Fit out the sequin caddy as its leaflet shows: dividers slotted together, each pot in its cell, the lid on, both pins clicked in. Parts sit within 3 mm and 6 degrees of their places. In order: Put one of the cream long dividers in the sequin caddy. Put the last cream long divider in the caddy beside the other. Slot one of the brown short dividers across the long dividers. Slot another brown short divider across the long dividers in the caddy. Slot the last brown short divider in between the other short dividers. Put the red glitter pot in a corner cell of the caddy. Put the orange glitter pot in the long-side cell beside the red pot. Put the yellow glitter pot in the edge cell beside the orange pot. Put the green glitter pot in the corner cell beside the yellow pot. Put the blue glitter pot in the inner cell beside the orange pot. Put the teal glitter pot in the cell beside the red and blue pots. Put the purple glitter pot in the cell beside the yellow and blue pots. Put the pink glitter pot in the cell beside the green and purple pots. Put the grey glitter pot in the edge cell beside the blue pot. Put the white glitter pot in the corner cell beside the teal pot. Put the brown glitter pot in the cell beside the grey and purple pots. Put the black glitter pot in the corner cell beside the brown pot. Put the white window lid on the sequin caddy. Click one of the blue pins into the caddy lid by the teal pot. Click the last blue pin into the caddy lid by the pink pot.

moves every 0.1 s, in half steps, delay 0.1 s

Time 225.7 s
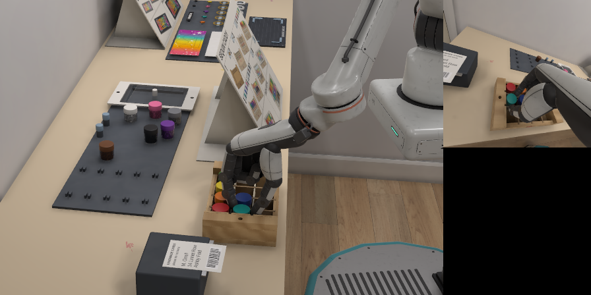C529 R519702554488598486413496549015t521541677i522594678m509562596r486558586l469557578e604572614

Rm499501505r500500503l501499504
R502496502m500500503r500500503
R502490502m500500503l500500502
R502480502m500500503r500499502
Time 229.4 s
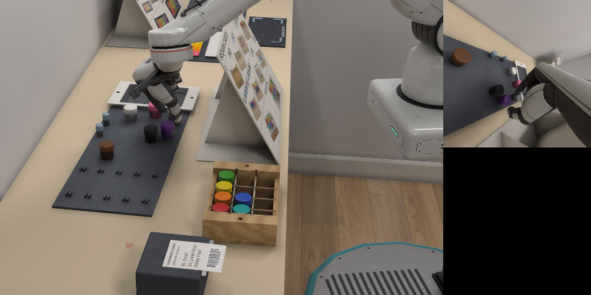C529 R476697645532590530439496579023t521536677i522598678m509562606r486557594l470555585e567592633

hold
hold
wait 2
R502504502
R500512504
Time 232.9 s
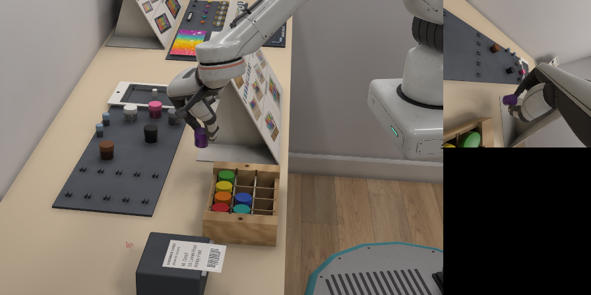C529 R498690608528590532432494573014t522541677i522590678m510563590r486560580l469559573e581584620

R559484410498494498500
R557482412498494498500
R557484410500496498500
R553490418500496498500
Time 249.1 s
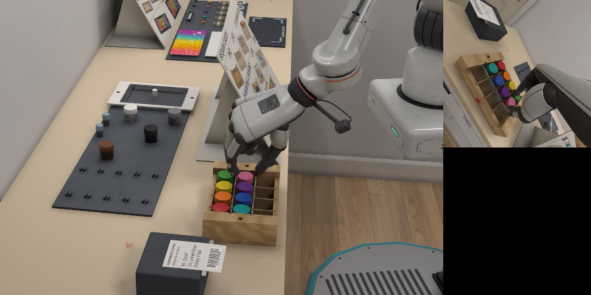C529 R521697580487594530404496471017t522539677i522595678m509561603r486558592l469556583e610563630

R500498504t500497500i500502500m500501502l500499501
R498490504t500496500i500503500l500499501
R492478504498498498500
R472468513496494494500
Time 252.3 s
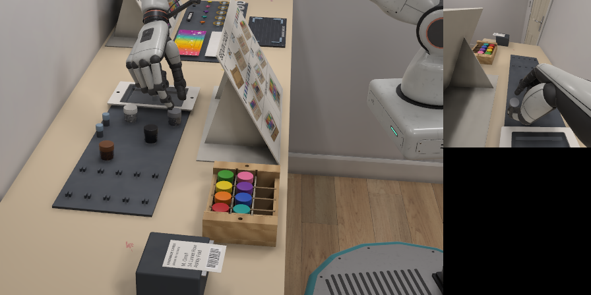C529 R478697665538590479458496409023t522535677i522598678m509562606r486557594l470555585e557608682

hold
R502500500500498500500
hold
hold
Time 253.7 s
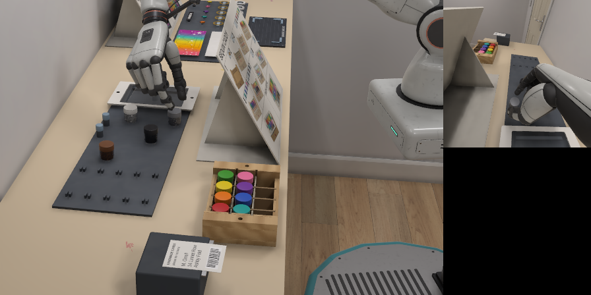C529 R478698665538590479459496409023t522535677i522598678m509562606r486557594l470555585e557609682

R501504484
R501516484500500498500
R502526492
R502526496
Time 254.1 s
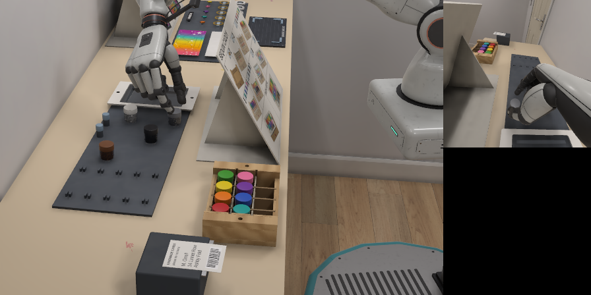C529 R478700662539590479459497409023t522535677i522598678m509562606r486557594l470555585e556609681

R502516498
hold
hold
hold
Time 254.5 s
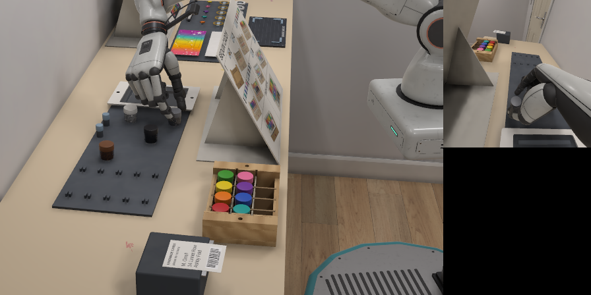C529 R478704662539590479459497409023t522535677i522598678m509562606r486557594l470555585e555611681

R502500500t500506500i500494500
hold
Rt500506500i500494500
R502496500t500505500i500494500
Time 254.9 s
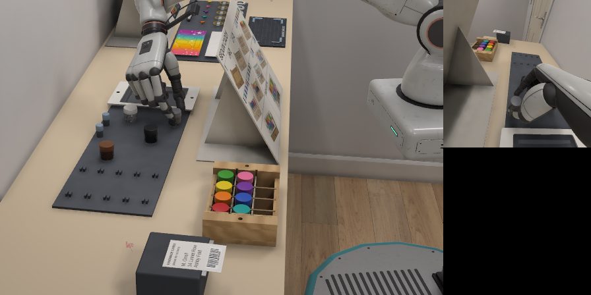C529 R478704662539590479459497409016t522540677i522593679m509562606r486557594l470555585e555611681

Rt500502499i500496499
R502496500t500505498i500493497m500500497r500500498l500500498
Rt500510497i501489496m500499495r500500496l501501496
R502494500t501512497r500500496
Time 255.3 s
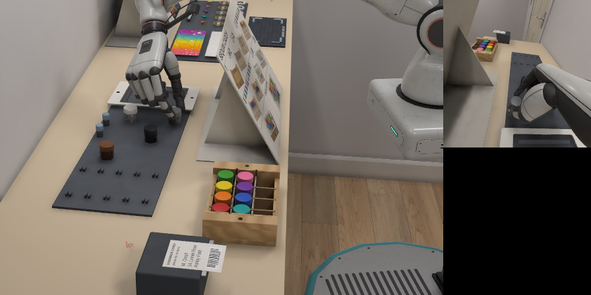C529 R478703662539590479459497409014t521540676i522590678m509562604r486557592l470555583e555611681

R502486500m500500495r500500496l501501496
R502476496m500500495r500500496l501501497
R503464482500498500500t501512497i501490497m500500496r500500496l501501497
R507458464500494500500m500500496r500501496l500501497
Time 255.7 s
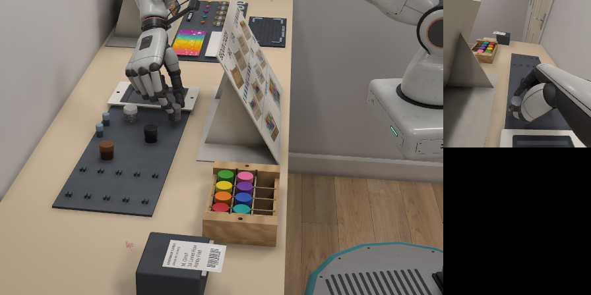C529 R478700662539590479459497409013t521541676i522590678m509562597r486557587l470557578e556610681

R507464434500488502500i502489497m500500496r499501496l500501497
R511476410500484500500m500500496r499501496l500501497
R512484391500482500500m500500496r499501497l500501497
R512486387500482500500
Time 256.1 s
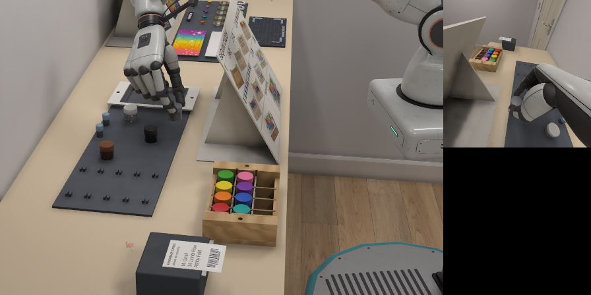C529 R480694646540590483468497405013t521541676i522590678m510562592r486558582l470558574e556605674

R516486389500482500500t502512497m500501497r500502498l500501498
R520488389500482500500
R534488395498482500500
R548488402498484500500m500501500r499502499
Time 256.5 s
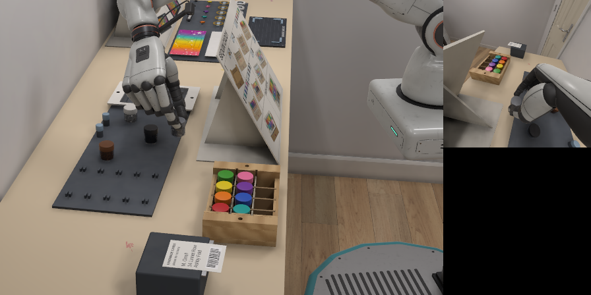C529 R483691622542590490482497402013t521542676i522590678m510563589r486560580l469560572e556603661

R558486408498484500500
R567484409498482500500
R569486413498482500500
R571486413498482500500
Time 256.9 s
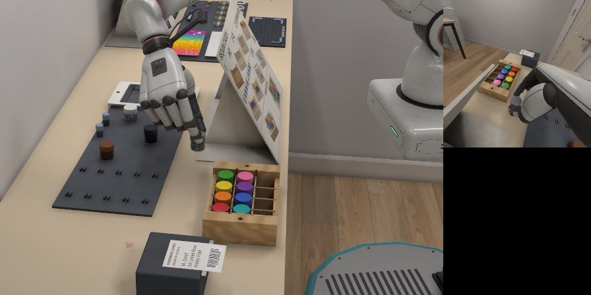C529 R496689602543590495495497400014t522542676i522590678m510564589r485561579l469560572e560596651

R571488413500480500500
R571486409500480500500
R571486411498482500500
R571486411498482498500
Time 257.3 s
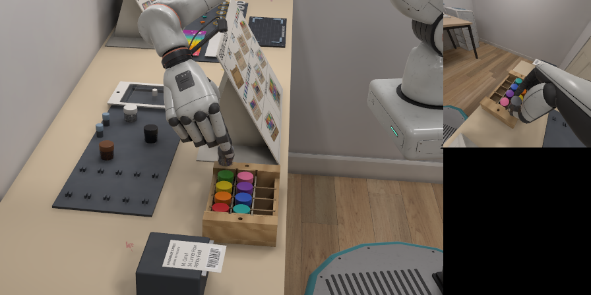C529 R512687583543590502510497401014t522542676i522590678m510564589r485561579l469560572e566590640

R567490417498482498500
R563494421498484500500
R550506440498488500500
R534516461498492500500
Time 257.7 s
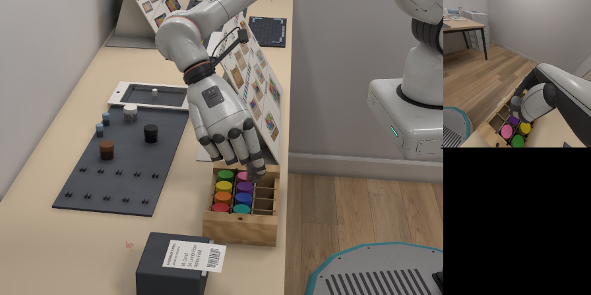C529 R525685565542590507523497403014t522542676i522590678m510564589r485561579l469560572e572587631

R515520483
R506516496498500498500
R502510502
R500506504
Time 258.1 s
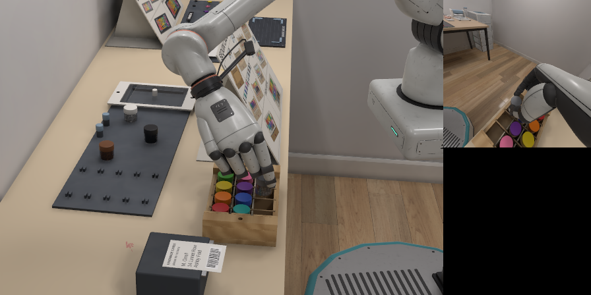C529 R529689561543590508526497403014t522542676i522590678m510564589r485561579l469560572e572589627

R500502504
hold
R502498502
hold
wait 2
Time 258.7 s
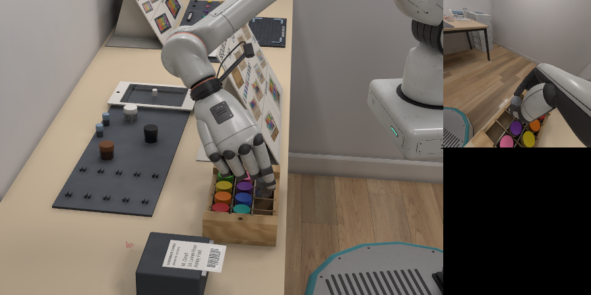C529 R528690561543590508525496403014t522542676i522590678m510564589r485561579l469560572e571589627

R502498504
R500498506
hold
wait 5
R504502500500500502500t502509498i501492498
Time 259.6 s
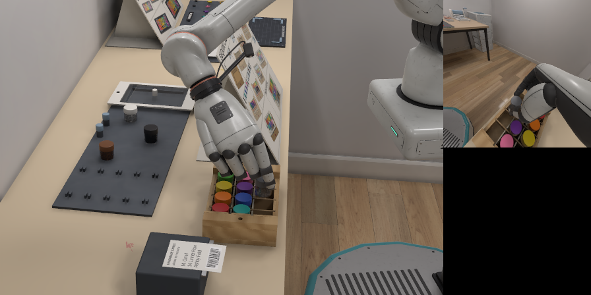C529 R528690561543590508525496403014t522542676i522590678m510564589r485561579l469560572e571589627

R506508500t501507499i500493499
R506522500500500502500t501506499i500495499
R504532500t501505499i500495499m499500501r500500501l501499501
R502538500t501504499m499500503r500499502l501499502
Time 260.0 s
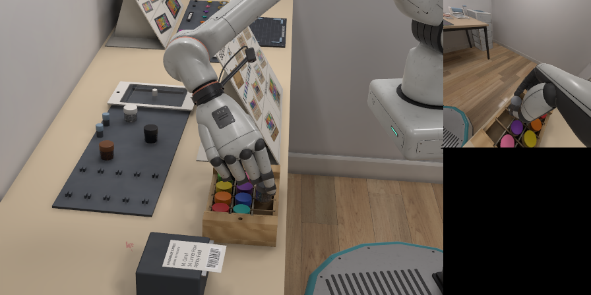C529 R529694561542590508525497403014t522541676i521591678m510564589r485561579l469560572e571589627

R502536502t501503499i501496499m500499504r500499503l501499503
R502528504m500499504r500499503l501499503
R500514502i500496499m500500504r500499503
R500502502t500503500m500500503l501499502
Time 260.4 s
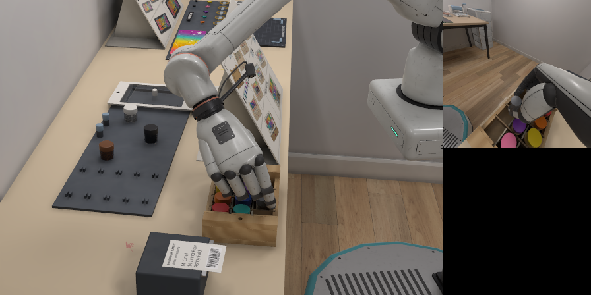C529 R529701561542590508525497403014t522541676i522591678m509562593r486560583l469558575e569593626

Rr500499502
R502498502m500500502l501499502
Ri501497499
Rt500502499l500500501
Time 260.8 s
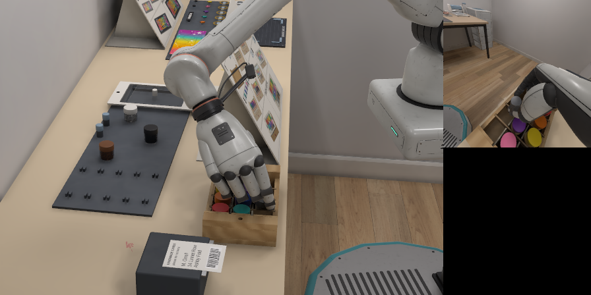C529 R529702561542591508525497403015t522541677i521591678m509562596r486559586l470557578e569593626

Rt500501500i500499500m500500499l500500499
Rt500499500i499500500
Rt500499500i499501500
Rt500498500i500502500
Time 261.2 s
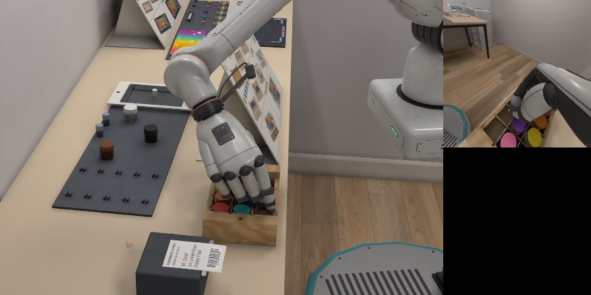C529 R529702561542591508525497403016t522540677i521592678m509562595r486558586l469557577e569593626

Rt500497500i500503500
Rt500496500i500505500m500500501
Rm500500503r500500503l501500502
Rr500498504
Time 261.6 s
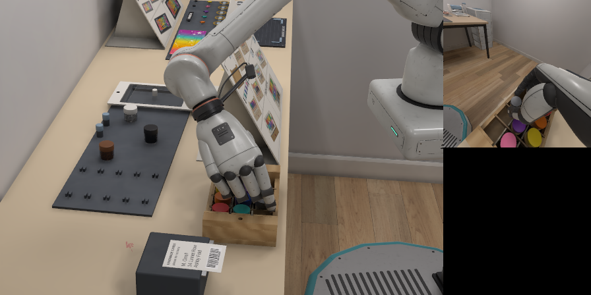C529 R529702561542591508525497403022t522536677i521596678m509562596r486558586l469557577e569593626

Rm499500503r500498505l500500502
Rm499500503r500499504l500500502
Rm500500503r500500503l500500502
R502496502m500500503r500501502l501500502
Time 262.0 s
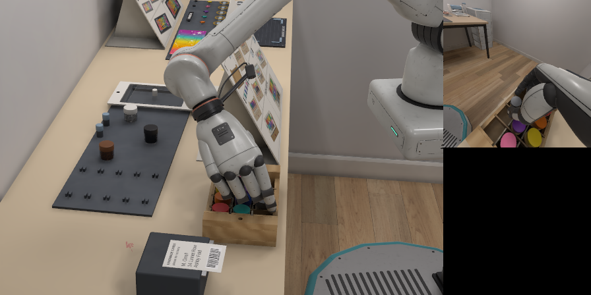C529 R529702561542591508525497403023t522535677i522598678m509562600r486556592l469556580e569593626

R502488502m500500503r500501502l501500502
R502476504m500500503l500500502
R498458508m500500503l500500502
R491444514498500502500m500500503
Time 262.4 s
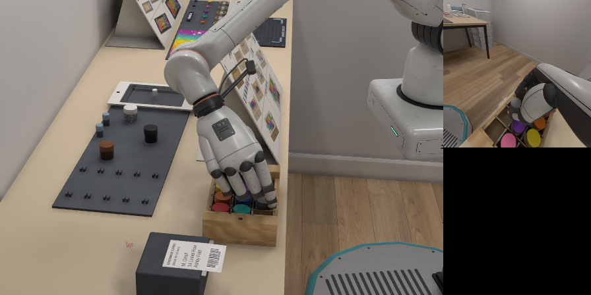C529 R529698561542591508525497403023t522535677i522598678m509561603r486557594l469556583e570592626

R475448535498500504500l501499501
R462460558498502506500l501499501
R449470576498502508500
R439474586498502508500
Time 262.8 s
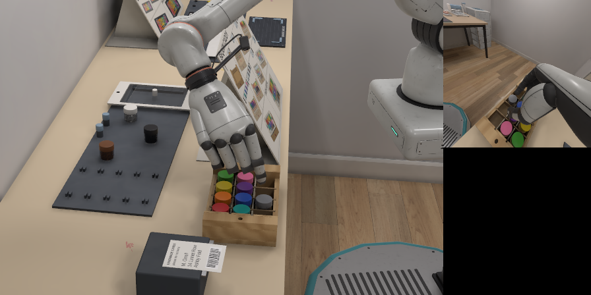C529 R522689570538592506524496403023t522535677i522598678m509561605r486557594l470555584e571587631

R436480593498502508500
R437482590498504510500
R438482592498504510500
R437484590498506510500
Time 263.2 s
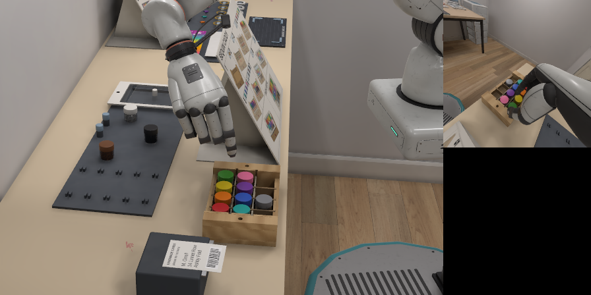C529 R508684589531595503522496403023t522535677i522598678m509561605r486557594l470555585e569586640

R437496590500514510500
R436506593500520510500
R437512590500524510500
R438514592500526510500
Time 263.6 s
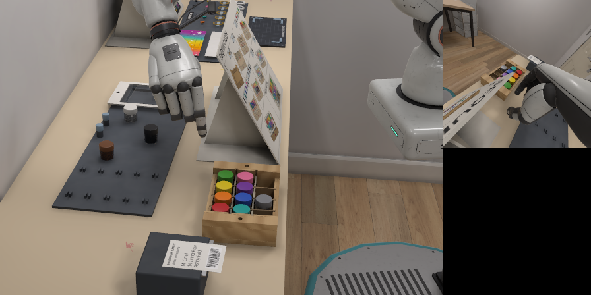C529 R493684608525597498511495401023t522535677i522598678m509561605r486557594l470555585e566588650

R437516590500528512500
R435516591501528514500
R435516591503528514500
R437516588502528512500
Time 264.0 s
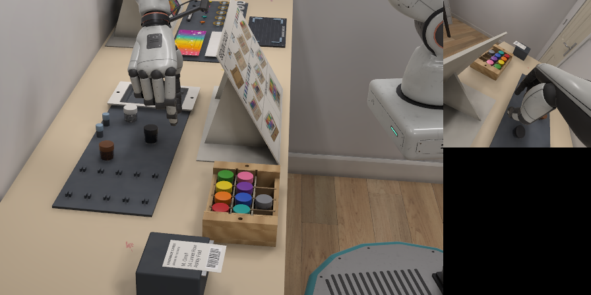C529 R479688628517598494490495401023t522535677i522598678m509561605r486557594l470555585e563590660

R437516590502528512500
R437516588503528514500
R437516588505528514500
R437516586504528512500
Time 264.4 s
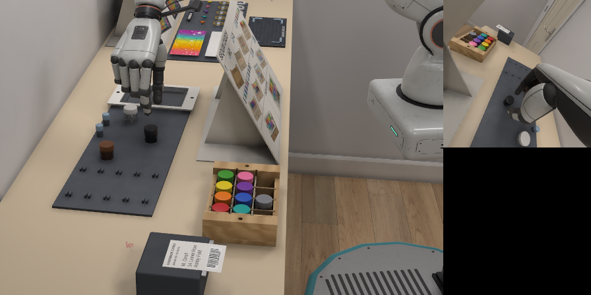C529 R464692647508599493470495405023t522535677i522598678m509561605r486557594l470555585e561595669

R439516584504528512500
R443516576504526512500
R460512554504518510500
R477508529504510508500
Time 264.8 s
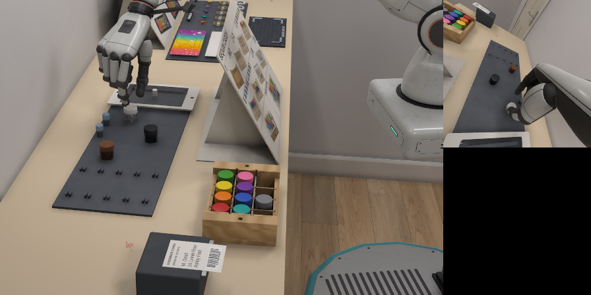C529 R451696665501600494453495412023t522535677i522598678m509561605r486557594l470555585e558602676

R488504512504506506500
R494502506
hold
R500500500
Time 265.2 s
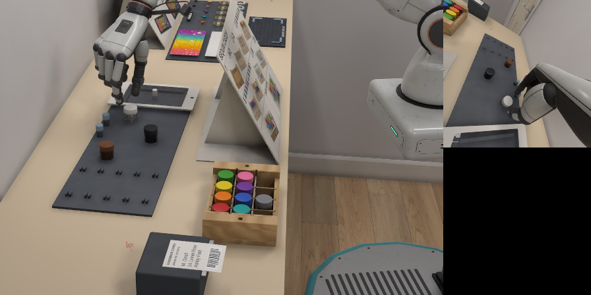C529 R448697668498600496449496414023t522535677i522598678m509561605r486557594l470555585e558603677

hold
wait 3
R504498498
R504498496
hold
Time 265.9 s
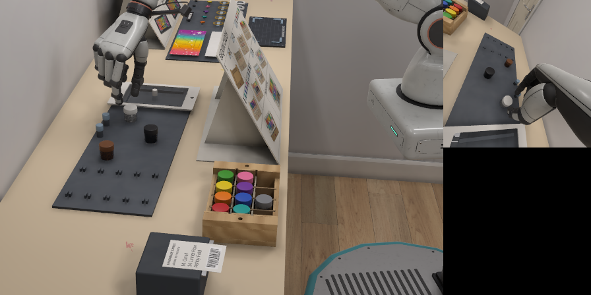C529 R448697668498600496450496414023t522535677i522598678m509561605r486557594l470555585e558603677

hold
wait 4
R502502498500502500500
R502510496
R502522498
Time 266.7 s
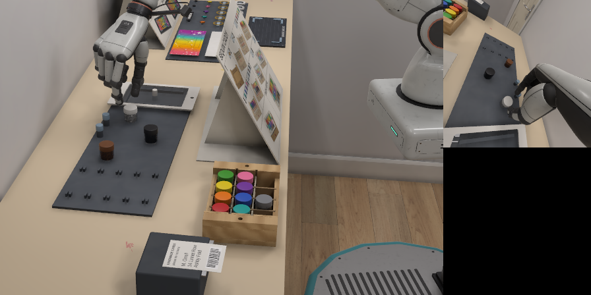C529 R449697667498600496449496414023t522535677i522598678m509561605r486557594l470555585e558603677

R502528500
R502524500
R502512500
R502504500
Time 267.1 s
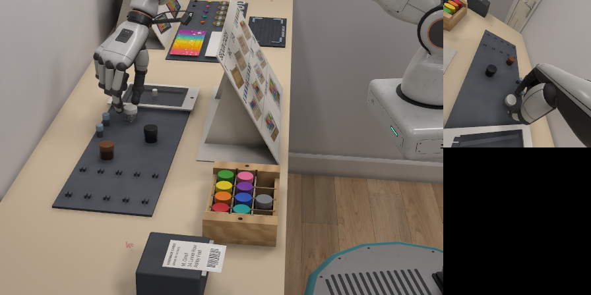C529 R449703667498600496449496414023t522535677i522598678m509561605r486557594l470555585e557605677

hold
hold
hold
Rt500505500i500495500
hold
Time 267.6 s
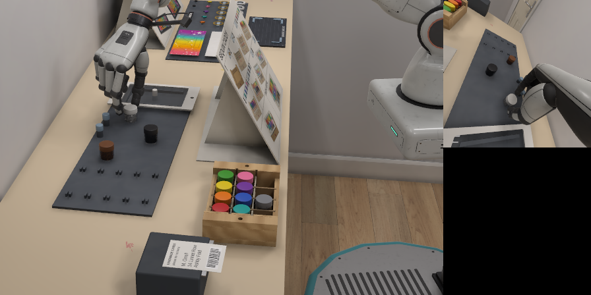C529 R449704667498600496449496414023t522535677i522598678m509561605r486557594l470555585e557605677

Rt499505500i500495500
Rt499504500i500495500
Rt500504500i500495500
Rt500504500i500495500
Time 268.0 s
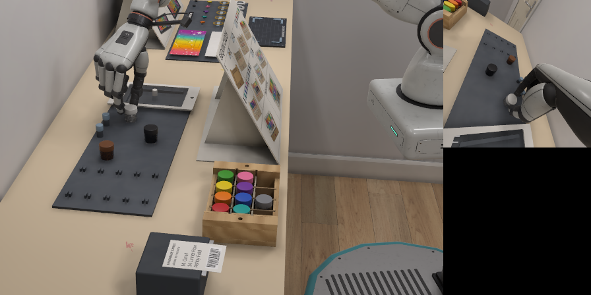C529 R449704667498600496449496414014t521541677i522592678m509561605r486557594l470555585e557605677

Rt500502499i500497499
Rt501506498i501493498m500501497r500500497l500500498
R502496500t501510497i502490497m500499495r500500496l501500496
R502494500t501511497i501489497m500500495r500500496l501501496
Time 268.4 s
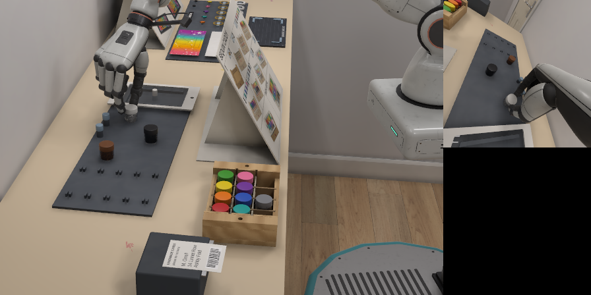C529 R449704667498600496449496414012t521542676i522590678m509562604r486557592l470555583e557605677

R502486500t501511497i501489497m500500495r500500496l501501496
R502476496m500500495r500500496l501501496
R505460484500506500500m500500496r500500496
R513452465502512498500m500500496r500501496l500501497
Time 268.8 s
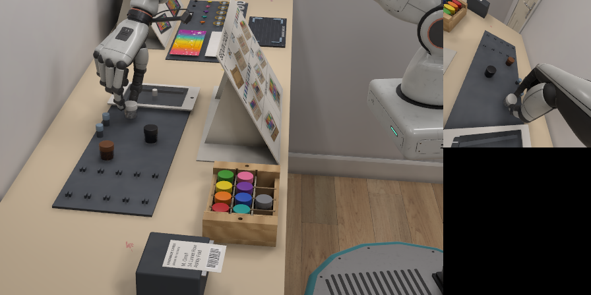C529 R449700666498600496448496414011t522543676i522589678m509562597r486557587l470557578e557604677

R522454437506518496500t500510498i501490497m500500496r500501496l500501497
R529462415508526494500t501511498i502489497m500500496r500501496l500501497
R532466399510530492500t501512497i502488497m500501496r499501496l500501497
R534468395510532492500r499501497
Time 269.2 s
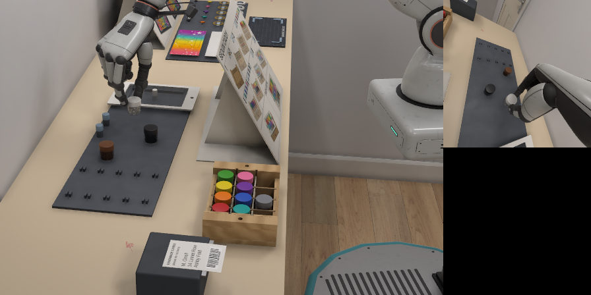C529 R453692652501600500435501424011t521543676i522589678m510562592r486558582l470558574e564591669

R534470393510532492500m500502498r499502498l500501499
R534470395508532492500
R536470397506532492500
R542474400504532494500
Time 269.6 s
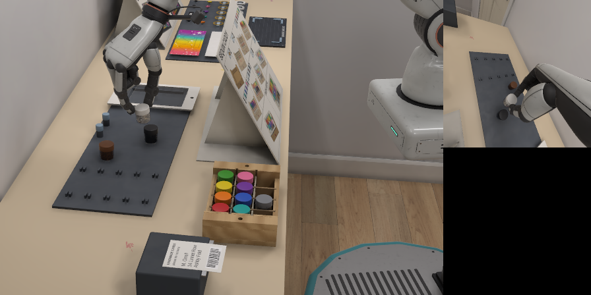C529 R461685629509599505419510443012t521543676i522589678m510564589r486560580l469559572e573579656

R552484408502532496500
R565492415500532500500
R567498427498530504500
R565500433498528504500
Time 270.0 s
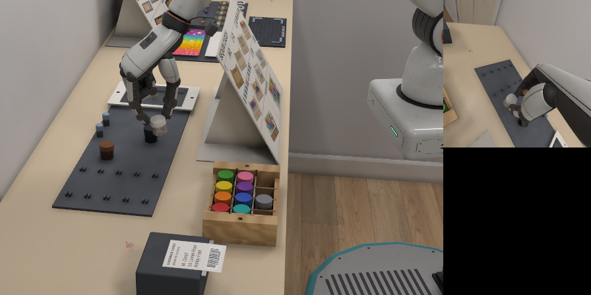C529 R473683610512599503407512464012t521543676i522589678m510564589r486560580l469559572e584572647

R562502440498528504500
R560502444498526504500
R558500446498524504500
R558502446498524504500
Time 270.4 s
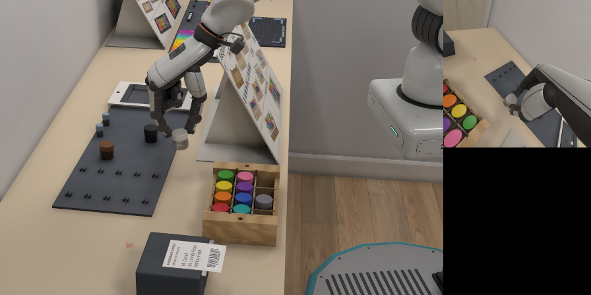C529 R486684597508600500402508484012t521543676i522589678m510564589r486560580l469559572e594566642

R560504444498526502500
R562504442500526502500
R568504435500530504500
R575502427500532506500
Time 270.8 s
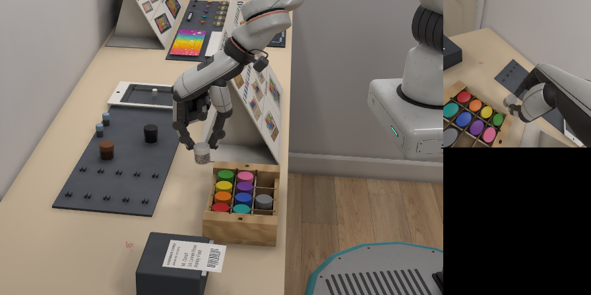C529 R498685584505600498400505503012t521543676i522589678m510564589r486560580l469559572e601564637

R581502423500534506500
R583504419500536506500
R581506421502536506500
R581506421502534504500
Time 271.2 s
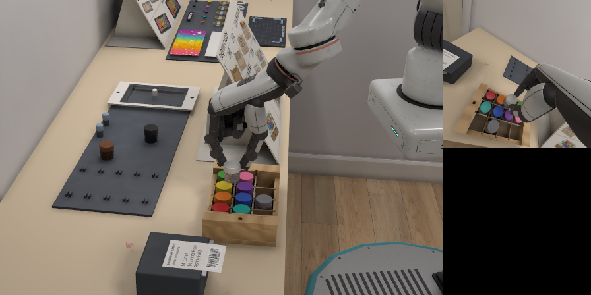C529 R515685566497600497404498529012t521543676i522589678m510564589r486560580l469559572e607564629

R571512433502528502500
R554516450502522502500
R533518471502514500500
R516514489500506498500
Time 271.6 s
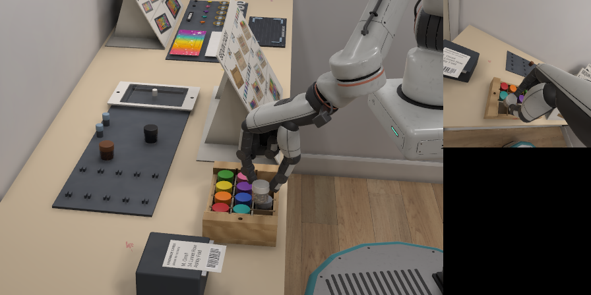C529 R528688553493600500412493547012t521543676i522589678m510564589r486560580l469559572e609568617

R504510500
R502506502t501510498i501489497r500502499
Rt501506499i500493498m500500499
R502498502500500498500t501504499i500495499m500500501r500501500
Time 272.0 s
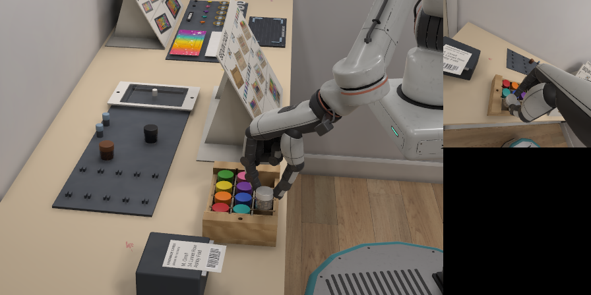C529 R529690552493600500413494548012t521543676i522589678m510564589r486561579l469559572e609570615

Rt501505499r500499501l501500501
R500498502i501495499m499499503r500499502l501499502
hold
hold
